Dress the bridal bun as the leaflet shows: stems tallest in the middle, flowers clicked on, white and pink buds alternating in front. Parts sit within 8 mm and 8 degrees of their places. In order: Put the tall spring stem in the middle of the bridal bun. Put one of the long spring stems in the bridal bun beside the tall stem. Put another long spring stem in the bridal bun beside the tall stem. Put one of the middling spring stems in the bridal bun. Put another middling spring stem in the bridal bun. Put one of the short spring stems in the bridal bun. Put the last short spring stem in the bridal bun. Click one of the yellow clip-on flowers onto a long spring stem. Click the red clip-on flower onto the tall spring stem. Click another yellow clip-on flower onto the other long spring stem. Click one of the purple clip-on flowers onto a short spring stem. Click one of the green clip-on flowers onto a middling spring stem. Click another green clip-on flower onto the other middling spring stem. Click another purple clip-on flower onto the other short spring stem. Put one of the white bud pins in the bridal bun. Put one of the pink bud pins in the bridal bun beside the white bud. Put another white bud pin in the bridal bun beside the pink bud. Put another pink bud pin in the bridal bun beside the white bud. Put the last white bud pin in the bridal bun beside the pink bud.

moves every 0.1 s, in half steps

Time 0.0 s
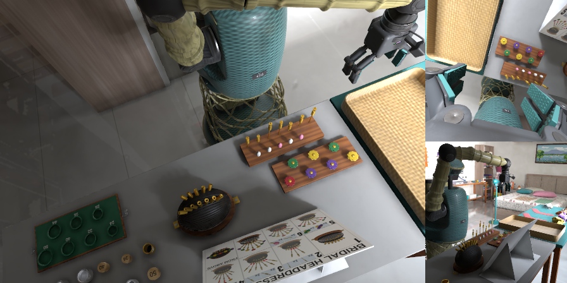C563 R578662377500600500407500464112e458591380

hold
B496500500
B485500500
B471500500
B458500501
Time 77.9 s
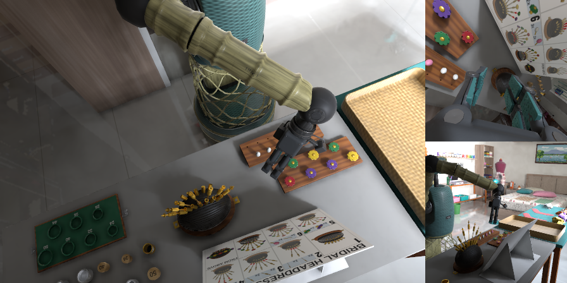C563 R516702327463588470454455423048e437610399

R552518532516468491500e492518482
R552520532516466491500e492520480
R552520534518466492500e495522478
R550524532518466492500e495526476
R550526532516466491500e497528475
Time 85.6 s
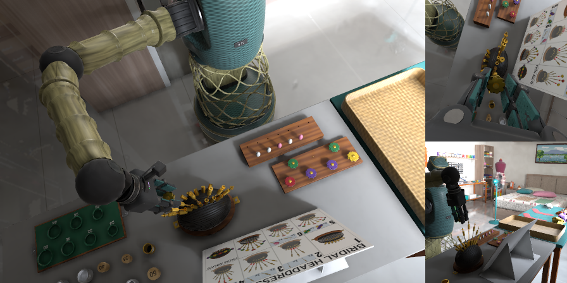C563 R442678298526596510536500407033e363650391

hold
hold
hold
R498518498
R497536495
R499538496500500498500
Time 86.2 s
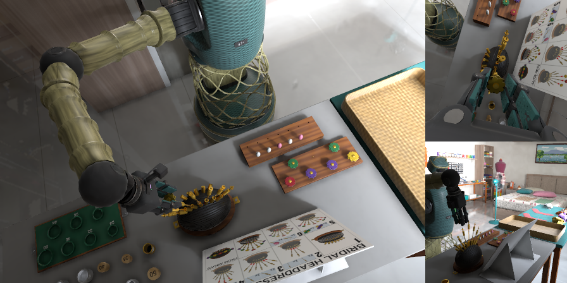C563 R442682298526596510536500407033e363651391

R504528501
R507520504
R507518504
R505520503
R505520503
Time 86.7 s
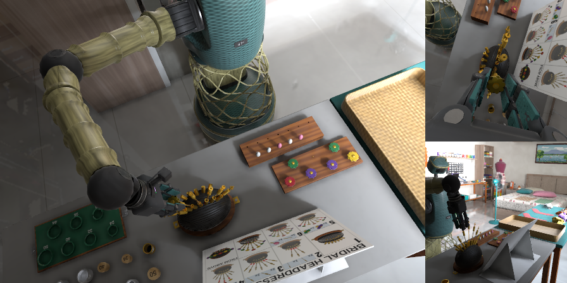C563 R443687298527596510536499407033e361653391

R506522501
hold
hold
R502512498
R500502498502500500511
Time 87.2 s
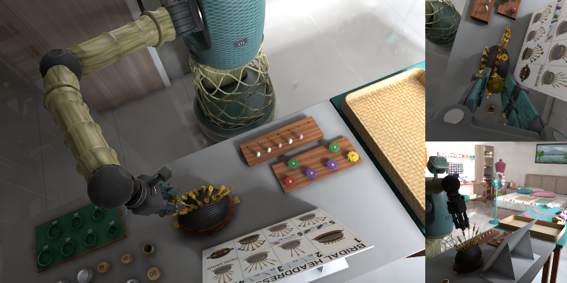C563 R443687298527596509536499407033e361653391

R500500500e498506498
hold
hold
R500494500
R497474497
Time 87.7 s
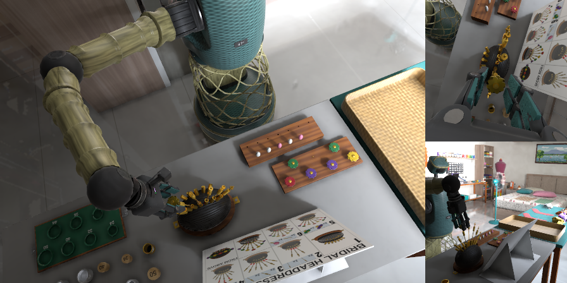C563 R442687298527596510536500407044e361653390

R496452499500500500504
R521440509500500502500
R549442519497500505500
R580458526496500507500e541468493
R597478534498500508500e545472490
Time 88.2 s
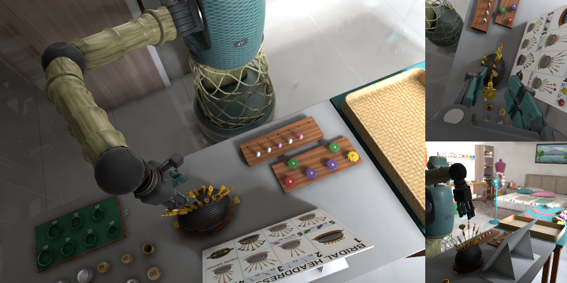C563 R454674301524597508536499407048e368646390

R601500535498500508500e546474488
R601514535496500507500e544478487
R601526535497500505500e546484486
R599536535499500506500e546486486
R595546532498500508500e549490484
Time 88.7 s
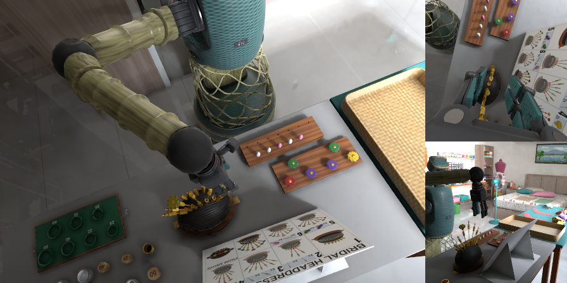C563 R481680311517598506536500407048e381640386

R591552531496500507500e549492482
R586558530497500505500e549496482
R584560529499500506500e551498483
R582566529499500506500e556502480
R580572528497500505500e556504480
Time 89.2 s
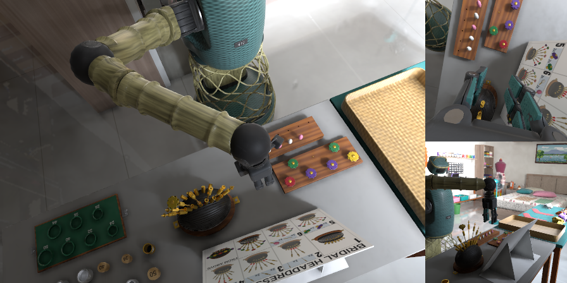C563 R505697318510599504536500407048e396639381

R576574525497500505500e558506480
R572576525496500507500e560508481
R568580524496500507500e560512481
R565584523497500505500e562514481
R559586519497500505500e562518481
